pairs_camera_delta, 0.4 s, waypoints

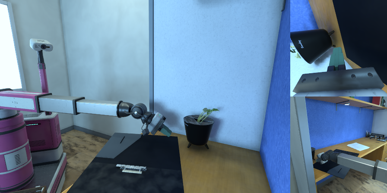R 116 179 737, 80 58 -14, -51 79 33, 0. Camera 1128, -1 -98 -20

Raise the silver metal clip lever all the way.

position x=+54 y=+12 z=-13 rotation rx=+0.0 ry=+0.0 rz=-0.2
